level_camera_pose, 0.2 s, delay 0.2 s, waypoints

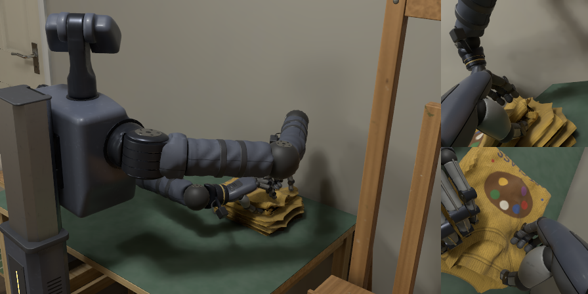R 216 778 1581, 29 93 -23, -69 37 62, 47, tips 15 15 124, 21 77 125, 4 78 125, -13 78 122, -28 80 109. L 156 779 1477, 68 66 31, -61 75 -27, 42, tips 15 -18 124, 21 -76 125, 4 -75 126, -12 -76 121, -28 -77 109. Base. Camera 858, 1 38 93, 100 -3 0
R554695645529593477431537562047t500500500i500500500m500500500r500500500l500500500 L539695619568566531439575473042t500500500i500500500m500500500r500500500l500500500 B500500500

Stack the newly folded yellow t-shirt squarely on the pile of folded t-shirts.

R554695645529593477431537562048t500499500m500501500 L540696619568567530439574473028t500493500i500508500m500510500r500506500l500509500 B500500499
